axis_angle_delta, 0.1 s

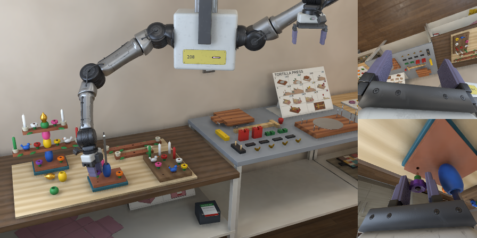R 445 -468 101, 5 17 -98, -96 27 0, 33. L 405 414 719, 0 0 -100, 0 -100 0, 94. Base. Camera 1999 90 1037, -92 -10 -39, -11 99 0

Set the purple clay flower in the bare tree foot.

right position: -0.1 -0.1 -0.1; rotation: 0.74 0.66 -0.17 0.3; gripper: 2.9
left position: 0.0 0.0 0.0
base: 0.0 0.0 0.0
